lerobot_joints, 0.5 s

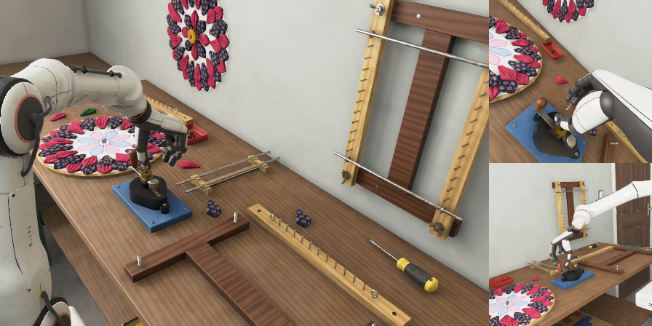R joints -42 3 108 -38 45 34, 521 366 904, -1 2 -100, 97 23 0, 44, tips 39 37 175, 33 102 178, 9 102 178, -14 57 93, -31 55 85. Torso joints 335. Base. Camera 7 -564 1524, 57 65 -50, 77 -64 5
{"j1.pos": -42.3, "j2.pos": 3.2, "j3.pos": 107.8, "j4.pos": -37.9, "j5.pos": 44.5, "j6.pos": 34.2, "grip.pos": 32, "thumb_x.pos": 39.2, "thumb_y.pos": 37.5, "thumb_z.pos": 175.4, "index_x.pos": 33.3, "index_y.pos": 102.4, "index_z.pos": 177.6, "middle_x.pos": 8.7, "middle_y.pos": 102.2, "middle_z.pos": 177.9, "ring_x.pos": -14.0, "ring_y.pos": 57.2, "ring_z.pos": 93.5, "little_x.pos": -30.6, "little_y.pos": 55.2, "little_z.pos": 84.5, "t1.pos": 335.3, "forward.pos": 0.0, "left.pos": 0.0, "turn_left.pos": 0.0}

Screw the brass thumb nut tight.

{"j1.pos": -42.7, "j2.pos": -1.8, "j3.pos": 112.6, "j4.pos": -38.4, "j5.pos": 44.9, "j6.pos": 33.6, "grip.pos": 38, "thumb_x.pos": 10.1, "thumb_y.pos": 29.2, "thumb_z.pos": 175.8, "index_x.pos": 33.3, "index_y.pos": 102.4, "index_z.pos": 177.6, "middle_x.pos": 8.7, "middle_y.pos": 102.3, "middle_z.pos": 177.9, "ring_x.pos": -14.0, "ring_y.pos": 57.3, "ring_z.pos": 92.8, "little_x.pos": -30.3, "little_y.pos": 55.1, "little_z.pos": 84.6, "t1.pos": 335.4, "forward.pos": 0.1, "left.pos": -1.0, "turn_left.pos": -0.1}
